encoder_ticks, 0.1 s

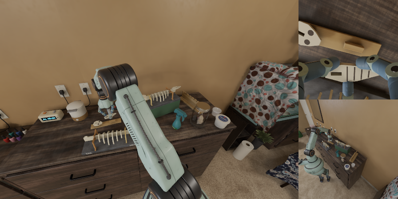R joints 27 37 79 3 60 122, 522 -263 1025, 0 0 -100, -86 -51 0, 34, tips 0 -23 145, 19 11 145, -26 14 147. Torso joints 312. Base. Head -64 36. Camera 8 131 1580, 36 -73 -59, -90 -44 0
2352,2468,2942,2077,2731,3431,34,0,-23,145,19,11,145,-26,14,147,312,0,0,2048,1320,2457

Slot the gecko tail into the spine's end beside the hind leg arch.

2329,2431,2942,2077,2772,3267,19,0,-17,144,11,13,143,-13,7,141,312,0,0,2048,1321,2457
